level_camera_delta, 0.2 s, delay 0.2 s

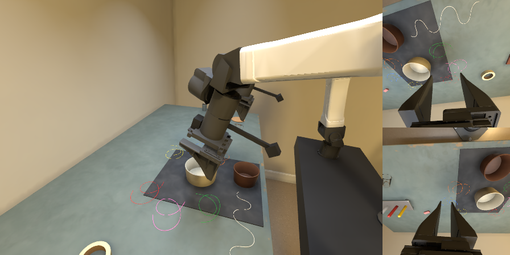R 222 274 688, -25 96 11, -42 0 -91, 23. L 63 285 363, -27 95 14, -43 1 -90, 64. Camera 1260, 0 42 91, 100 -1 0

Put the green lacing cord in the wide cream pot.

R500500500500500500500 L496541496498471493500
